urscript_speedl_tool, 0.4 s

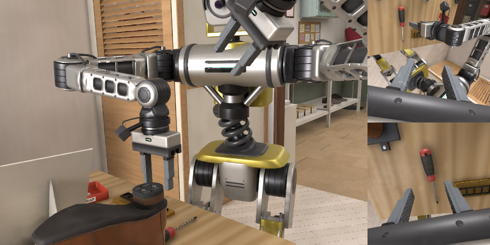R -72 314 800, 0 100 -1, -78 0 62, 55. L 83 30 684, -46 71 54, -45 -71 54, 50. Base. Camera 470, -1 21 98, 100 4 0

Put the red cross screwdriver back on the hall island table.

speedl(in_tool([0.000, 0.001, 0.001, 0.00, 0.00, 0.00]), a=5) # right
rq_move(128) # right
speedl(in_tool([0.000, 0.000, 0.000, 0.00, 0.00, 0.00]), a=5) # left
rq_move(139) # left
set_base([0.000, 0.000, 0.000])
